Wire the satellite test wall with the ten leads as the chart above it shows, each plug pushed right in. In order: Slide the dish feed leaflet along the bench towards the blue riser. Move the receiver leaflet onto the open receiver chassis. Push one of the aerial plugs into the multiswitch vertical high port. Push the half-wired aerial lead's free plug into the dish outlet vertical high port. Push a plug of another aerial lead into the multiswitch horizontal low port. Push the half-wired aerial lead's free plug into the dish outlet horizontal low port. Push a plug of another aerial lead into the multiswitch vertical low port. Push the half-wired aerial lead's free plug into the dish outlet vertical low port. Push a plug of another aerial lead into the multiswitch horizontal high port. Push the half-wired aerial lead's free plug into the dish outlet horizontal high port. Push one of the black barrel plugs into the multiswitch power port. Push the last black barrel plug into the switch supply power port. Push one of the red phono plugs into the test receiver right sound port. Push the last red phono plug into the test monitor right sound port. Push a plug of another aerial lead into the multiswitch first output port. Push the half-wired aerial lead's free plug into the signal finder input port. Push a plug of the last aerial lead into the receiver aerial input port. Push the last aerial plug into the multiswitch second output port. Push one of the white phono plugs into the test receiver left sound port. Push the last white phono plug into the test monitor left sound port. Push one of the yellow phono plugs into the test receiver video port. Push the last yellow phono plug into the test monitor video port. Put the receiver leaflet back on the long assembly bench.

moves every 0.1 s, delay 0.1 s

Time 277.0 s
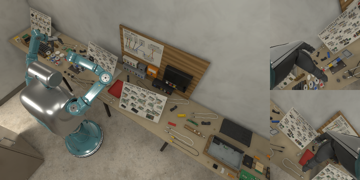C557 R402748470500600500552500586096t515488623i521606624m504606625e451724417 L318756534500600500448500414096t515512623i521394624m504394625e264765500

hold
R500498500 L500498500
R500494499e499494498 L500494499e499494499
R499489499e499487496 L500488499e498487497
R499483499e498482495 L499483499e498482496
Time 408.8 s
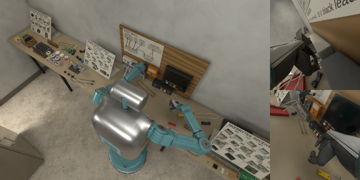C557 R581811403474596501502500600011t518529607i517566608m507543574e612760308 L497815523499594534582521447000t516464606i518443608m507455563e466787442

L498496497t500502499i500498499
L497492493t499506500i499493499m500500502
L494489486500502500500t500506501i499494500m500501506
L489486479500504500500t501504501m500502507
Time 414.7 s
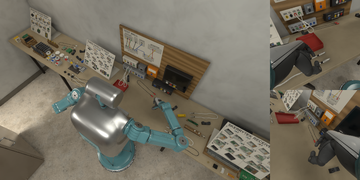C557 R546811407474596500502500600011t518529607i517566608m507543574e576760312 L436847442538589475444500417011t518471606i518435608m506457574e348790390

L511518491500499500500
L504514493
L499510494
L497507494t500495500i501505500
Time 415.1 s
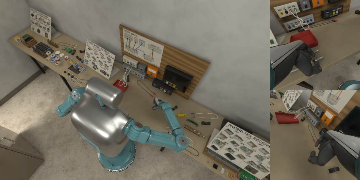C557 R546811407474596500502500600011t518529607i517566608m507543574e576760312 L441855437537589475445500416011t518471606i518435608m506457574e354796386

L497505495
L497504496
Li500505500
Li500505500
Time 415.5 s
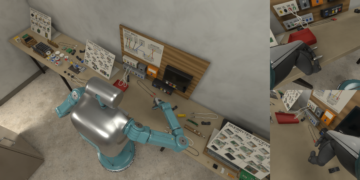C557 R546811407474596501502500600011t518529607i517566608m507543574e576760312 L440857435538589475445500416004t518467606i518439608m506457574e353795384

Lt499499500
Lt500500499i500502499
Lt501492495i502508495m500500498
Lt502485491i503514490m500500497
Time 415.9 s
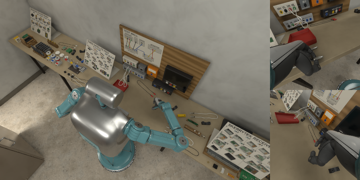C557 R546811407474596500502500600011t518529607i517566608m507543574e576760312 L440857435538589475445500416002t518466606i518443607m506457574e353795384

Lt502484492i503514491m500500497
Lt501488494i502512494m500500497
Lt500492497i501508497m500500497
Lt500493497m500500497
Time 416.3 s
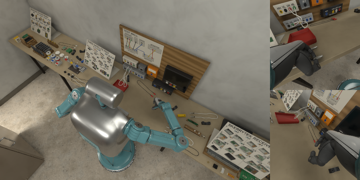C557 R546811407474596501502500600011t518529607i517566608m507543574e576760312 L440857435538589475445500416000t518465605i519444607m506457570e353795384

L501500499t501490495i502510495m500500497
L502499498t501488493i502512493m500500497
L506498496t501488494i502511494m500500497
L512496493t501493496i501507496m500500497
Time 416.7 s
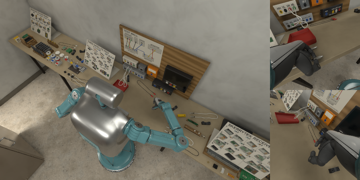C557 R546811407474596500502500600011t518529607i517566608m507543574e576760312 L440857435537589475445500416000t518465606i519444607m506457566e353795384

L518496490
L523497486t501492496m500499498
L527498484
L529499482
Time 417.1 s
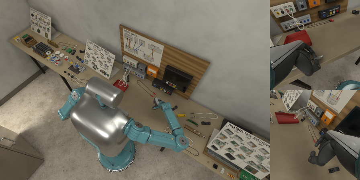C557 R546811407474596500502500600011t518529607i517566608m507543574e576760312 L448856430537589475445500416000t518465606i520444607m506456563e362800377

L529500482
L527500483
L524501485e518507492
L520502488e510505500
